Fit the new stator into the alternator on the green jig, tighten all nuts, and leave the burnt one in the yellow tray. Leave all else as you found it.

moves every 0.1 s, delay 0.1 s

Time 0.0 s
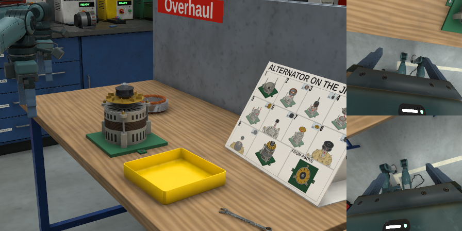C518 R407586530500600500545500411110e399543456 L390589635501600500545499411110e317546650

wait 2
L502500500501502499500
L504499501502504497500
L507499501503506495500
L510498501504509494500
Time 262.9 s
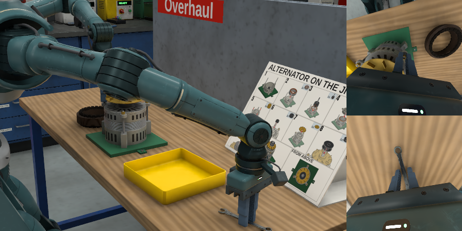C518 R541634478500600500432500427011e476546460 L444602610500600500489500599009e405526671

hold
hold
R500495500 L500500500500490500500
R500485500500499500500 L500500500500472500500
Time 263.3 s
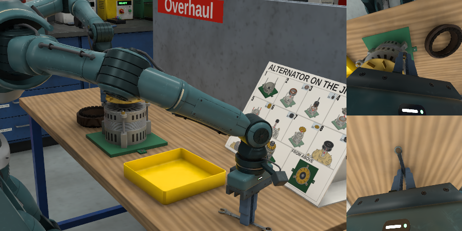C518 R541634478500600500432500427009e476545460 L444602610500600500488500599009e405526671

R499473505500495500500 L500500500500458500500e500495498
R496465515500490500500 L500500500500453500500
R493464527500486500500 L500500500500453500500
R490470539500483500500e500487501 L500500501500453500500
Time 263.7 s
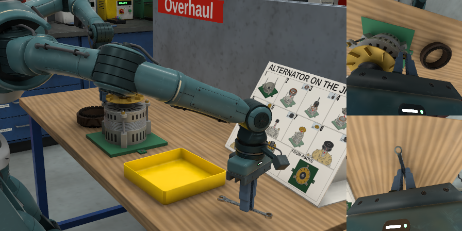C518 R540622482500600500439500421009e473541457 L444602610500600500434500575009e405525671

R487477547500482500500e505487507 L500500501500453500500
R486482551500482501500 L500500500501453500500
R486486552500482501500 L500500500501453501500e502493497
R487489553500482500500 L500500500500453501500
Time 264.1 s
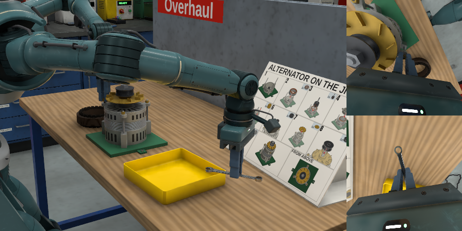C518 R535613502500600500462500407009e476536461 L444602610500600500401500516009e405523670

R487491554500482500500 L500501501500463500500
R486492554500482500500 L500503501500482500500
R486493553501482500500 L500504501500508500500
R486494553501482500500 L499502501500534500500
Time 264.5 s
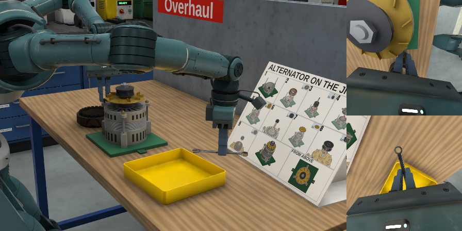C518 R529609525500600499488499401009e482534471 L444602610500600499403500476009e405523670

R486495554500482500500e514493534 L499502501500551500500e501502499
R486495554500482500500e513494537 L499502501500557500500
R487494553500482500500e511495538 L499502501500558500500
R487495553500482500500e509497539 L500502501500558500500
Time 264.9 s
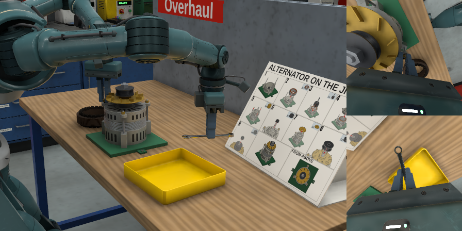C518 R523607548500600499515499401009e488532487 L444602610500600500411500545009e405524670

R487493555501482500500e507496542 L500502501500558500500
R486493554501483500500 L500502501500558500500
R486493553500483500500 L500502501500558500500
R487493553500482500500 L500502500499558500500
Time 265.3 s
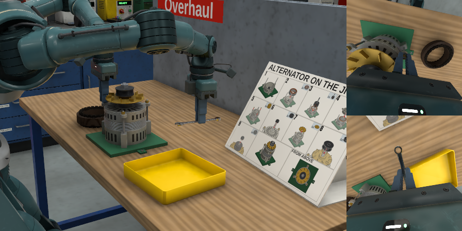C518 R517604571500600500540500408009e490531505 L444602610500600500472500596009e405526671

R488492548500484500500 L500501500499558500500
R490493539500487500500 L500501500499557500500e500502500
R493495527501491500500 L500501500499557500500
R496496517501494500500 L500501499499558500500
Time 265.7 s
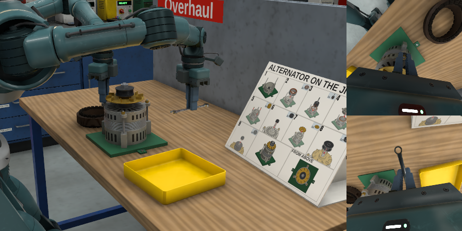C518 R513601590500600500559500419009e489532520 L444602610500600500552500585009e405527671

R498497510500496500500 L500501499499557500500
L500501499499557500500
L500501499499557501500e500502501
L500501499499557501500
